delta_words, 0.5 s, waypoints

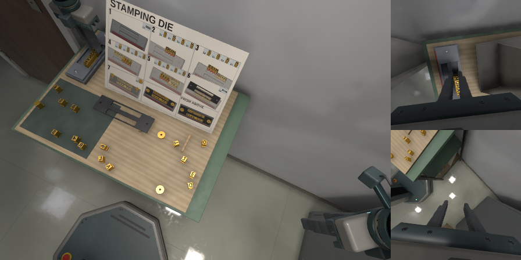R 344 512 -33, 0 100 1, 98 0 18, 50. L -298 654 541, 10 99 -4, 90 -11 -42, 15. Base. Camera 717, 10 94 34, 99 -10 0

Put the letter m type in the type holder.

R right 0 L right 2 down 6 near 5 tipaway 3 tipleft 5 close 15 B500500500
